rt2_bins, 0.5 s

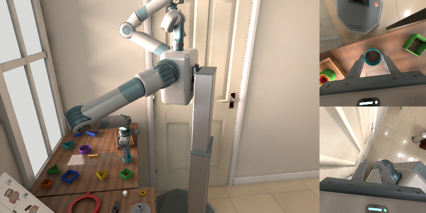R 108 -313 736, -32 -27 -91, -63 77 0, 41. L 320 223 23, 1 0 -100, -30 95 0, 61. Base. Camera -245 1166 807, 31 -87 -38, -94 -33 -2

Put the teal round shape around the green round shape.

0 128 128 128 128 128 128 172 129 127 149 127 129 128 139 128 128 128
